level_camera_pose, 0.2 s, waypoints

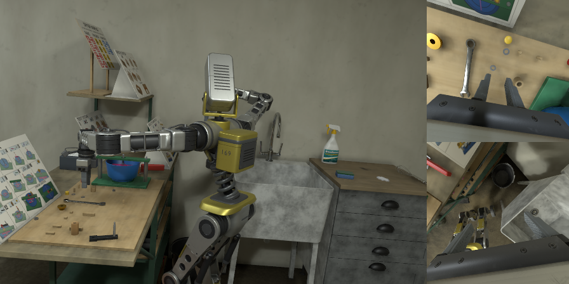R 18 282 1916, 0 100 0, 56 0 83, 110. L -506 512 1372, 0 100 0, -4 0 100, 32. Base. Camera 580, 2 20 98, 100 -9 0
R504571729500600500556500583110 L374628593500600500496500600032 B500500500

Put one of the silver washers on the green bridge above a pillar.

L372633589500600500498500600032
